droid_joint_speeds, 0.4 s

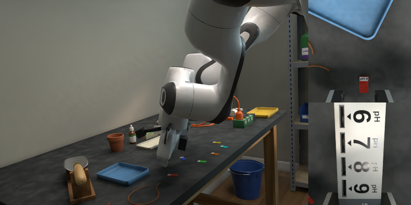R joints 11 11 6 128 9 26 28, 628 -189 97, 24 16 -96, -30 -93 -22, 40. L joints 28 21 7 117 -24 36 -108, 580 19 56, 23 8 -97, 33 -95 0, 35. Camera 152 728 361, 53 -83 -15, -85 -52 -9

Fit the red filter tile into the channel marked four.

[-0.37, -0.04, 0.24, -0.06, 0.76, 0.20, -1.39, 0.63, 0.02, 0.10, -0.02, -0.05, -0.04, -0.05, 0.05, 0.56]
